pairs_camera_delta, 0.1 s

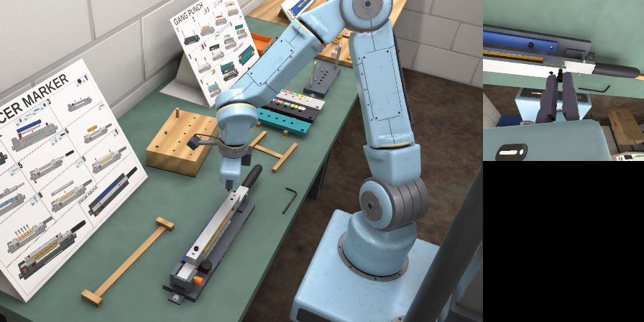R -28 44 1145, -9 78 62, 5 -62 78, 9. Base. Camera 1717, 9 -78 -62

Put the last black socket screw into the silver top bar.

position x=+7 y=+14 z=-11 rotation rx=-0.2 ry=-0.4 rz=-0.5 grip=-9 | base forward=+0 left=+0 turn_left=+0.0
